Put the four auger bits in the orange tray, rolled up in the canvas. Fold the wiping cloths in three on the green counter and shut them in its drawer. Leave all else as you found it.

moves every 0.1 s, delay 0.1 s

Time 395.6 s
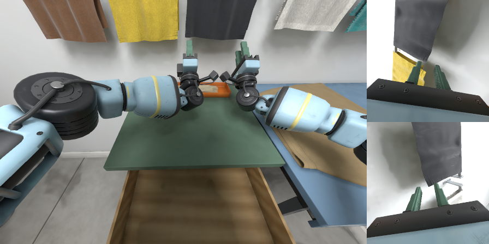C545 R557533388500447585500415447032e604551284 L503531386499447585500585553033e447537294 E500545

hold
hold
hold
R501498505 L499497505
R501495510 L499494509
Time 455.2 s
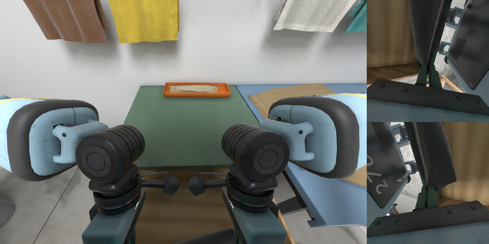C545 R527587246501582443499557582003e601530286 L473587244500582443501443418007e397534285 E500545

hold
hold
hold
hold
hold
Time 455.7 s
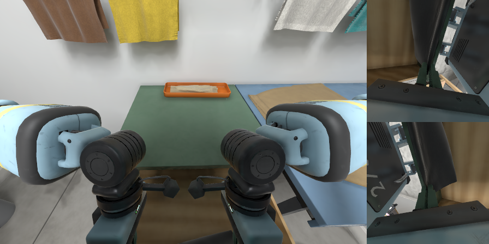C545 R527589245501582442499558582003e601532286 L473590244501582443501443418007e397536285 E500545

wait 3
R501492502 L500491501
R500482503501500499500 L501481502501501501500
R500477504502500499500 L501476503
R499477504502500500500 L501476504502501500500e500481498
R499476506502500500500 L501476506
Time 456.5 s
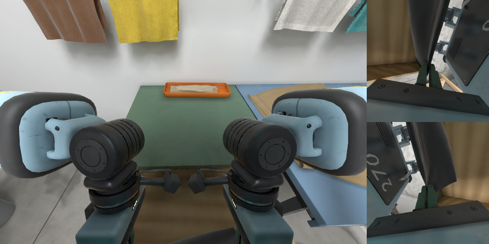C545 R527582246501583444500556583003e601528285 L473582244500583444501444417007e397532285 E500545

R500475507502500500500e502483495 L501474507502500500500
R500473509503500500500e502481494 L500473509503500500500
R500471511504500500500e501479493 L500471511504500500500
R500469514505499500500 L500469514505500500500
R499469517505499500500 L500468516505501500500
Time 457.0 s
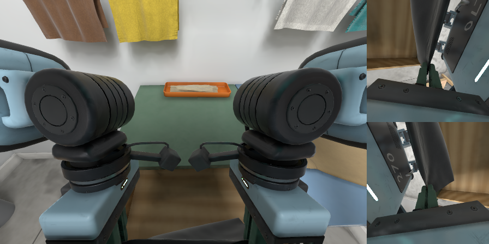C545 R526567251501586449499551586003e602518282 L474567249500586449501449414007e397522282 E500545

R499469520505500500500 L500468519505501500500
R499470522505500499500 L500469522505500500500e502481494
R500473522505500499500 L501473523505500500500
R499476523505500500500 L501477523506500500500
R499480524506500500500e497488496 L500481524506500501500
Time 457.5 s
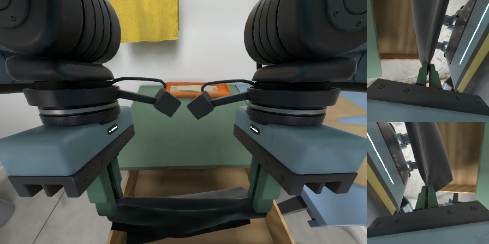C545 R526550264501591458499542591003e601509280 L474550262500591458500458409007e398512279 E500545

R499483525506500500500e495489497 L500483526506500500500
R499485527506500500500e495491498 L500484527506500500500
R499485529506500500500 L500485529506500500500
R499487530506500500500 L501487530506500500500
R499489530506500500500 L501489530506500500500e508494501
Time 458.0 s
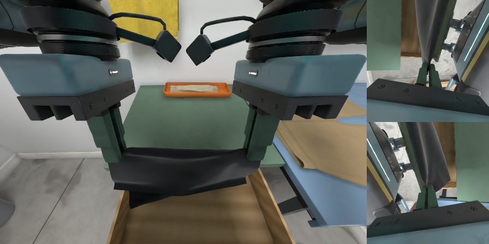C545 R526541278501595468499532595003e598505279 L474541277500595468500468405007e401508279 E500545

R499492530506500500500 L500492530506500500500e506494500
R499496530506500500500 L500496530506500500500
R499501529505500500500 L500501529505500500500
R499506529504500500500 L500505529504500500500
R499511529504500501500e496504504 L500511529504500500500
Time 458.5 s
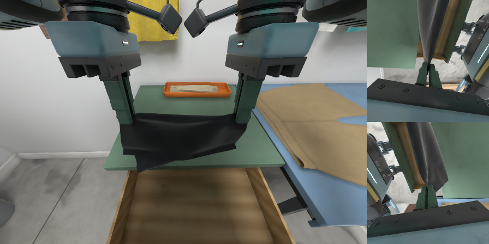C545 R526539293501597476499524597003e594505280 L474539291500597476500476403007e403507280 E500545

R499514528504500501500 L501515528504500500500
R499516526504500500500 L501516526504500500500
R499518524503500500500 L500517525503500500500e504508505
R499518522501500500500 L500518523501500500500e505507505
R500519521498500500500 L500519521498500500500e506509506
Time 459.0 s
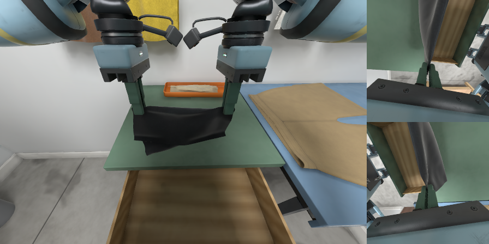C545 R526548307501598482499518598003e592509283 L474547305500598482500482402007e406511283 E500545

R500520519497500500500 L500521518497500500500
R499522517497500500500 L500522517497500500500
R499522516497500500500 L500523517497500500500
R499522516497500501500 L500523517497500500500
R499522516497500501500e492510506 L501523516496500500500
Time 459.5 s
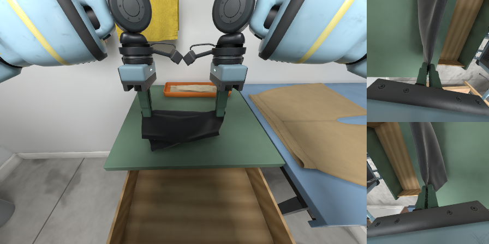C545 R526560317501597475499525597003e587518289 L473560316500597475500475403007e410520288 E500545

R500522517496500500500 L501522517496500500500
R500521518495500500500 L500521518496500500500
R499521520495500500500 L500520520495500500500
R499520520495500500500 L500519521494500500500
R499519520494500500500 L500519520494500500500
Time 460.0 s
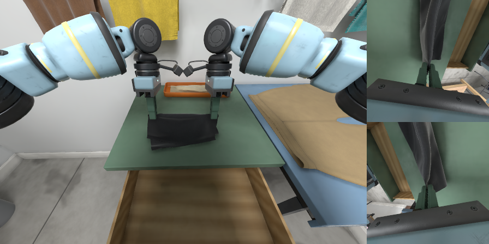C545 R526572328501594467499533594003e579525293 L474572326500594466500466406007e418528292 E500545

R499518519494500500500 L500518519495500500500
R499517518494500500500 L500517518495500500500
R499515515495500500500 L500515515495500500500
R499514513495500500500 L500514513495500500500
R499512512495500500500 L500512512496500500500
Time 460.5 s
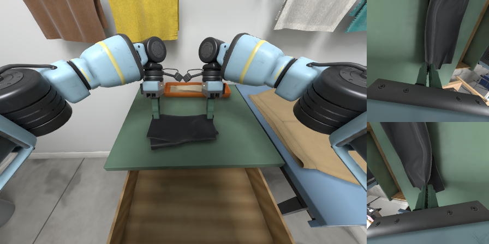C545 R525581337500590457499543590003e565533295 L473580335500590456500456410007e431534295 E500545

R500510510496500499500 L500511510496500501500
R500506506498500499500 L500506506
R500502502499500500500 L501502502
hold
hold
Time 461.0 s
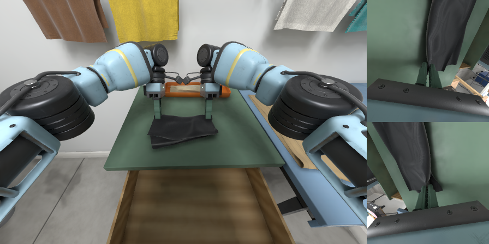C545 R526583340501588453499547588003e556536295 L473583338499588453500453412007e439536295 E500545

R500500500500500500510 L500500500500499499510
L500500500500499499509
hold
R500499500500501501500 L500499501
R500494502503501501500 L500493503503500499500
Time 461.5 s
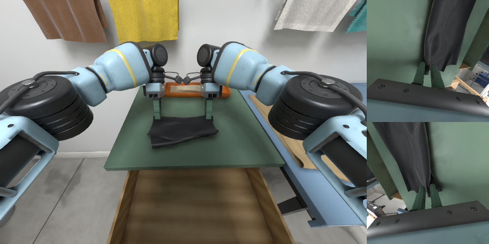C545 R526583340501588453499547588013e556536295 L473583338500588453501453412016e438536295 E500545

R500488504506500500500 L500487504506500499500
R500484504507500500500 L499484504507499500500
R501485504507500500503 L498485503507500500500e488485499
R502490500509500500500 L498490499508500500500
R502496493511500500506e535486497 L496495493510500500504
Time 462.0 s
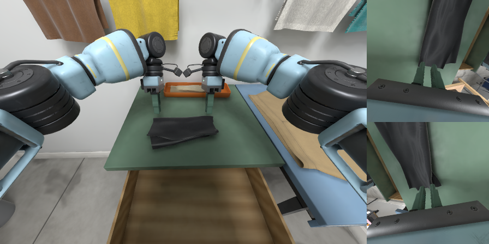C545 R526577341500593463499537593016e562531295 L473577339501593463500463407016e433532294 E500545

R502498485511500500500e540485494 L496499485511500500500
R502498480511500500500 L495498481511500500500
R502499479511500500500 L496499479511500500500
R502499480510500501500 L497499480510500500500e470491490
R501502480508500501500 L497501482508500500500
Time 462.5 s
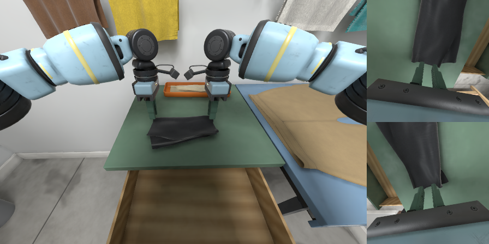C545 R527576331500599485499515599019e585524291 L471576330500599485501485401020e411526290 E500545

R500504482507500500503 L497504485507500500500
R500508484506500500500 L498508487506500500500
R500511484506500500500 L498511487505500500500
R501514485506500500500 L498514488506500500500
R501514486505500500500 L499514490506500499500
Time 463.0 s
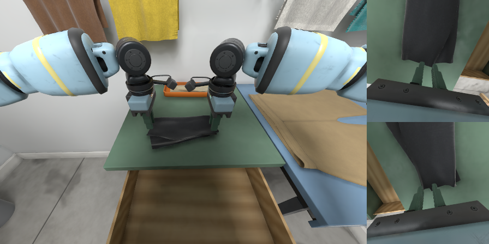C545 R527580322500600497500503600022e593524288 L469580322500600497501497400020e402526286 E500545

R500509491503500500500 L499509494
R500503497 L500503498
hold
hold
R499502500 L498503497500500501500
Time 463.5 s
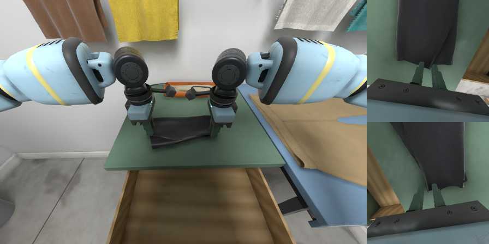C545 R527583320500600500500500600022e595524287 L469583321501600500501500400020e400527285 E500545

R497504499 L497506495
R497505499e497499501 L497507495500500501500
R498505500 L498506496
R499504500 L499505498
R500504500 L500505500
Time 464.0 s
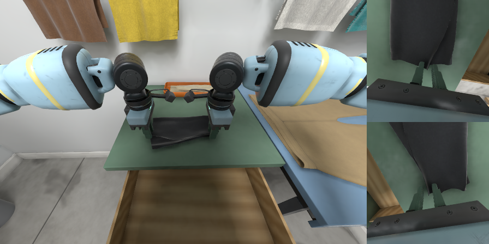C545 R526585320500600500500500600022e594525288 L468586318500600500501500400020e399529285 E500545

R500504500 L500506500
R500504500 L500505500
L500503500
hold
hold
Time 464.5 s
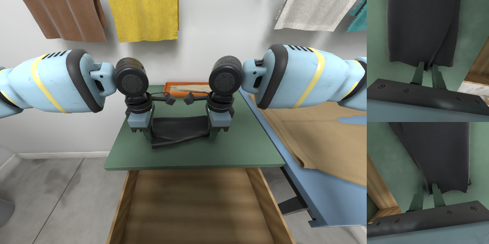C545 R526586320500600500499500600022e594525288 L468588319500600500501500400020e399530285 E500545

hold
R500500500500499500492 L500500500500500500494
hold
hold
hold
R500500500500500500494 L500500500500500500494
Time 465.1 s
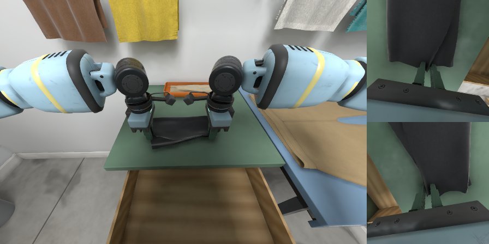C545 R526586320500600500499500600014e594525288 L468588319500600500501500400014e399530285 E500545

hold
hold
hold
R500500500500500500495 L500500500500500500495
hold
hold
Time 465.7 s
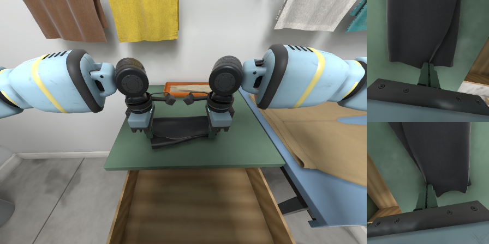C545 R526586320500600500499500600002e594525288 L468588319500600500501500400002e399530285 E500545

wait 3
R500495501502501500500 L500494501502500500500
R500490502504501500500 L500488502504500500500
R500485503505500500500 L501483503505500500500e498487497
R500484505505500500500 L501482504505500500500
R500483507506500500500 L501481506506500500500
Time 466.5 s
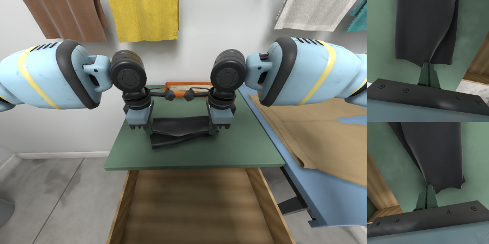C545 R526581321500600506499494600002e595523287 L469581320500600506501506400002e399525284 E500545

R501482508508500500500 L501481508507500500500
R501479511508500500500 L501478511508500500500
R500478513508500500500e499486496 L501476513508500500500
R499476516508500500500 L501476515508500500500
R500477516507500500500 L501477515508500500500
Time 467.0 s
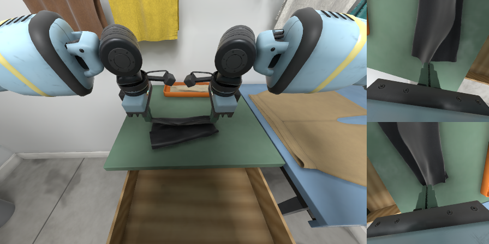C545 R526570327500598520499480598002e595516285 L469570326500598520501520402002e399520283 E500545

R501486511505500501500 L501485510505500500500
R500495504 L500494504
hold
hold
hold
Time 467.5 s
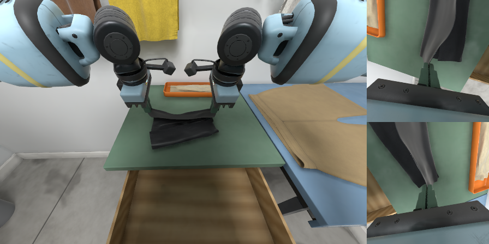C545 R526566330499597525499475597002e595515285 L469566329500597524501524403002e400518283 E500545

hold
hold
hold
R500489504503500500500 L500490503503500500500e500491497
R501478508506500499500 L500479507506500500500
R501473510507500499500 L501472509508500500500
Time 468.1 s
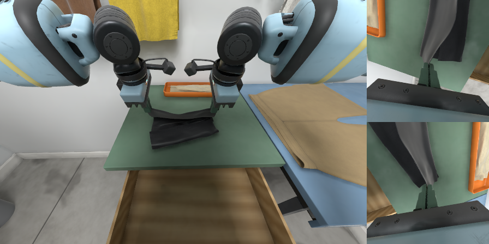C545 R526563331499596527499473596002e595513284 L469563329500596527501527404002e400515282 E500545

R500474510507500500500 L500473510507500500500
R500474511507500500500e498486495 L500474510507501500500
R500474511507500500500 L500474510507500500500
R500474511507500500500 L500474510508500500500
R500474511507500500500e498497499 L500474510507500500500
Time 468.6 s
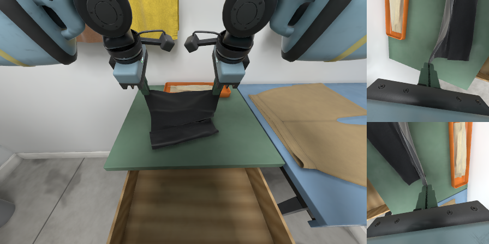C545 R526550336500593538499462593002e594508282 L469550334500592538501538408002e401511281 E500545

R500475511508500500500e498501501 L500475510508500500500
R499475511508500500500 L500474511509500500500
R499474511508500500500 L500474511509500500500
R500474511509500500500 L500473511508500500500
R500475511509500500500e498496499 L500474511508500500500e503498501
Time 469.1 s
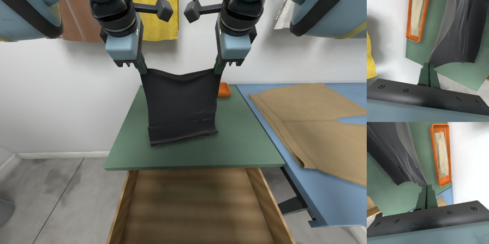C545 R526536342500586550499450586002e592505282 L469536340500586551500551414002e402506279 E500545

R500475511509500501500e498500501 L500475512509500500500
R500475512509500501500e497499501 L500475512509500500500
R499475512509500500500 L500475512509500500500
R499474512509500500500 L501474511509500500500e504498501
R499475512508500500500e495497500 L500475512509500500500e505502504
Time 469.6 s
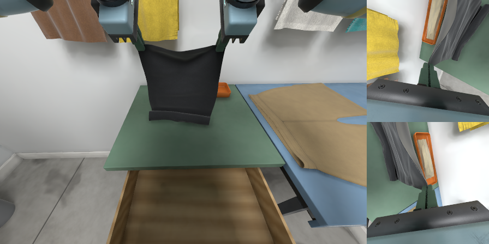C545 R526521349500576565499435576002e590503281 L469521347499576565500565424002e404504279 E500545

R500475513508500500500e494501503 L500475513508500500500e505500502
R500475514508500500500 L500474514508500500500e506495500
R500474514509500501500 L500472514509500500500e506495500
R499472514509500501500e493498502 L500472514509500500500e508500503
R499473514509500500500e491503505 L500474514509500500500e508501503
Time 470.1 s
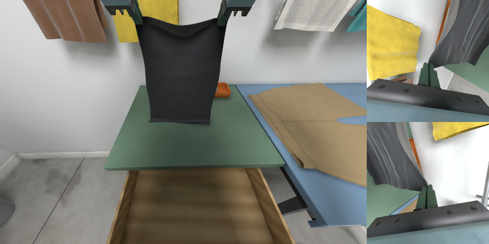C545 R526507356500565576500424565002e587502282 L469507354499565576500576435002e408503280 E500545

R499476515508500500500 L500476514508500500500
R499478513508500500500 L500477512509500500500
R500479510509500500500 L500479510508500499500
R500483508507500500500 L500483508506500500500
R500486508 L500486507504500500500
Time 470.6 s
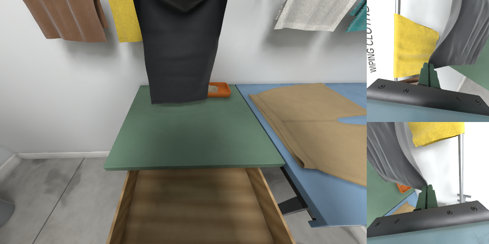C545 R526495362500554584499416554002e584501282 L469496360500554584500584446002e410502280 E500545

R499489506502500500500 L500488506503500500500e506502504
R499490505503500500500 L500490505503500500500e506504505
R500494503 L500495503e504503503
hold
hold
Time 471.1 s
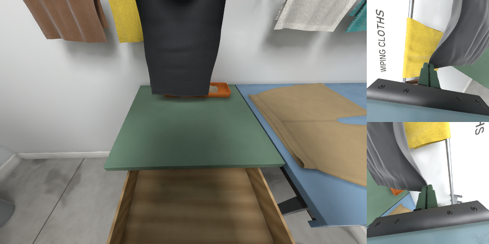C545 R526490366500550587499413550002e581500282 L469490363499550587500587450002e413502281 E500545

hold
hold
hold
hold
hold
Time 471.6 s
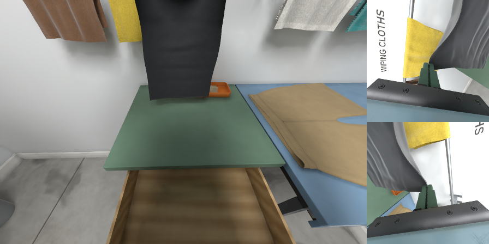C545 R526490365500550587499413550002e581500282 L469490363499550587500587450002e413502281 E500545

hold
hold
B497500500
B488500500
L500499499 B478500500
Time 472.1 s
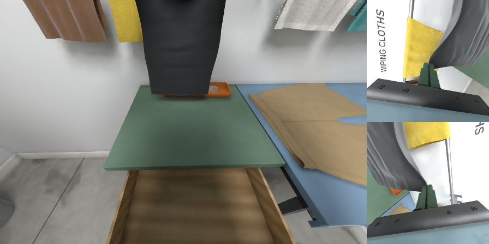C545 R526490365500550586499414550002e581499281 L469490363499550587500587450002e413502280 E500545

B476500500
B485500500
hold
hold
hold
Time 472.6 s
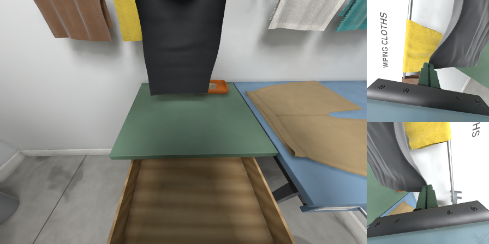C545 R526490365500550587499413550002e581500282 L469490363499549587500587451002e413502282 E500545

hold
hold
hold
hold
hold
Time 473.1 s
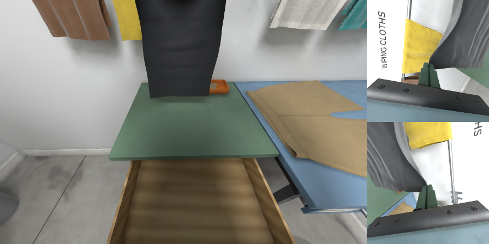C545 R526490365500550587499413550002e581500282 L469490363499550587500587450002e413502281 E500545

hold
hold
hold
hold
hold
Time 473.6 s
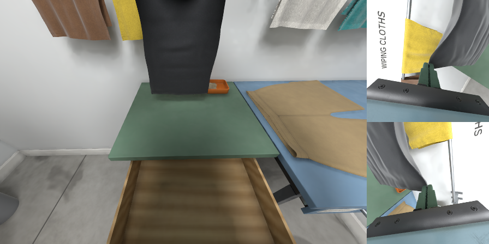C545 R526490365500550587499413550002e581500282 L469490363499550587500587450002e413502281 E500545

hold
hold
hold
hold
hold
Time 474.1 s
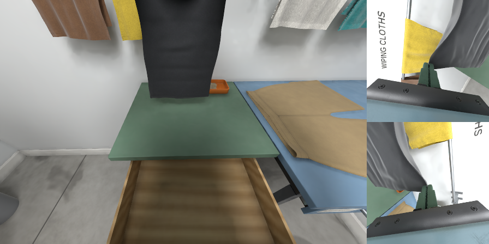C545 R526490365500550587499413550002e581500282 L469490363499550587500587450002e413502281 E500545

hold
hold
hold
hold
hold
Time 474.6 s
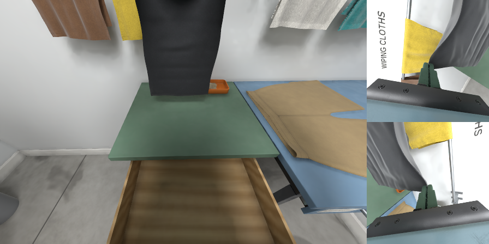C545 R526490365500550587499413550002e581500282 L469490363499550587500587450002e413502281 E500545

hold
hold
hold
hold
hold
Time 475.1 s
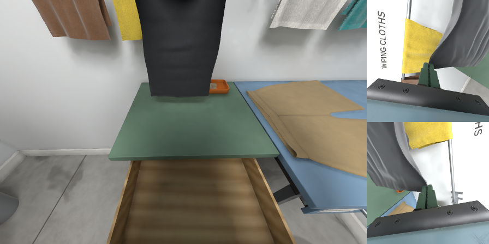C545 R526490365500550587499413550002e581500282 L469490363499550587500587450002e413502281 E500545

R501503503499500500500 L499503504499500500500
R501507507498500500500 L499507508498500500500
R501511508498500500500 L499511508498500500500
R501511506498500500500 L499511506498500500500
R501511503498499500500 L499511504498500500500
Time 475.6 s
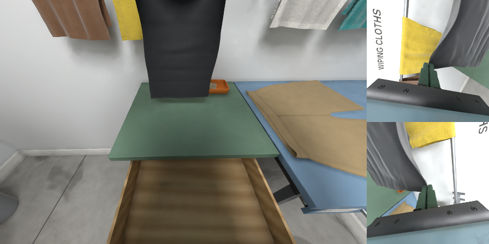C545 R526493368500552585499415552002e581501283 L469493366499552585500585448002e414504282 E500545

R501511501498499501500 L500511502497500500500
R501512499497500501500 L500512499497500500500
R500513497497500500500 L500513497497500500500
R500514495496500499500 L499515495496500500500
R501515493496500500500 L499516493496500500500
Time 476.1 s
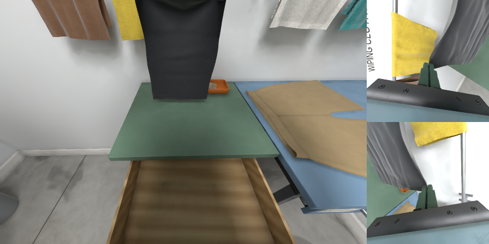C545 R526499368499556583500417556002e582504284 L468499366499556583500583444002e413506283 E500545

R501515490495500500500 L500515490495500500500
R500516487494500500500 L501516487494500500500
R500517483494500500500 L500517483494500500500
R501517481494500500500e509501498 L499518481494500500500
R501517480494500500500 L500517481494500500500
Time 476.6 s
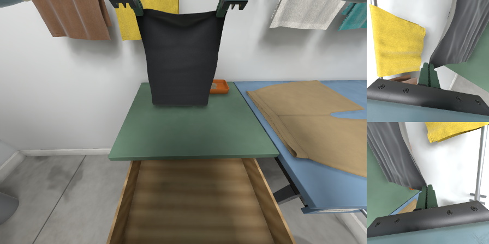C545 R527508361499564577499423564002e587506284 L468508359500564577500577436002e409509283 E500545

R501516480494500500500 L501517480493500500500e493502498
R501518481493500499500 L500517481493499500500e494501498
R501517482493500499500 L500517482493500500500
R500517482493500500500 L500518482493500500500
R501518482493500500500 L500518482493500500500
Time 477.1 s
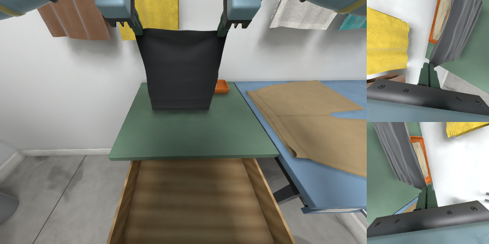C545 R527517351499572569499431572002e590508284 L469517349499572569500569428002e406511283 E500545

R501518481493500500500 L500518481493500500500
R500518481493500500500 L500518481493500500500
R500518481494500500500 L499518481493500500500
R501518481493500499500 L500519481493500500500
R501519481493500499500 L500519481493500500500
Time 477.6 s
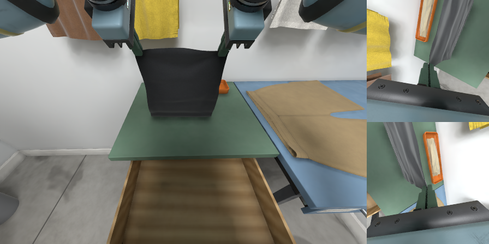C545 R527527340499580560499440580002e594512284 L468527338500581559501559419002e402515283 E500545

R501519480492501500500e505503499 L500520480492500500500
R501520479492500500500 L500520479492500500500e493504498
R501520478492500500500 L500520478492500500500e493499496
R501521479492500500500 L500520479492500500500e493496495
R501520480492500500500 L500520480492500500500e494500497
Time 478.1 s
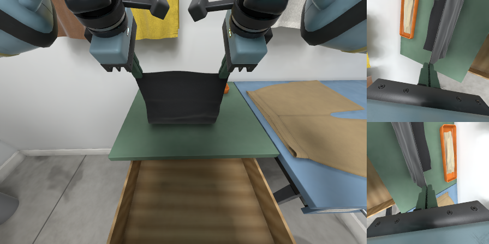C545 R527538329499588548499452588002e597515284 L469538327500588548501548412002e399516282 E500545

R501519481492500499500 L499520480492500500500e495505499
R500518482492500499500 L499520482492500501500
R500517483493500500500 L500518484493500501500
R501516484494500500500 L500516485493500500500
R501516485494500500500e505501498 L500515485494500500500
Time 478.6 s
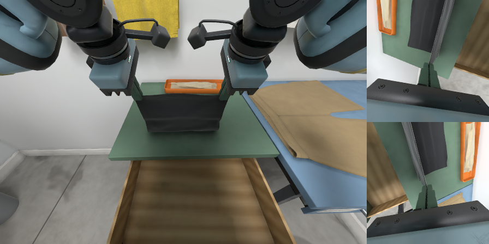C545 R527547320499593536499464593002e598518284 L469547318500593537501537407002e397519282 E500545

R501516486494500499500e505495496 L499515485494500500500
R501514487494500499500e503496497 L499515487494500500500
R501514488494500500500 L500515488494500500500
R500513489494500500500 L500513489494500500500
R500512490494500500500 L499512490494500501500
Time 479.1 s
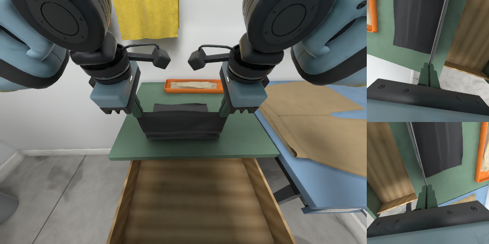C545 R527556312500597525499475597002e600519284 L469556310500597525501525403002e396523282 E500545

R500507494 L499507494
L500503498498500500500
hold
hold
hold
